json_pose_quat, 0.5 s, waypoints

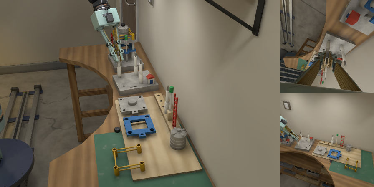R 801 -98 148, 21 -53 -82, 93 37 0, 13. Camera 662 -1455 772, 16 84 -53, 98 -19 -1
{"arm": {"position": [0.801, -0.098, 0.148], "rotation": [0.250, 0.536, 0.788, -0.169], "gripper": 0.013}}

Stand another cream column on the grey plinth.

{"arm": {"position": [0.801, -0.098, 0.135], "rotation": [0.247, 0.537, 0.789, -0.168], "gripper": 0.000}}
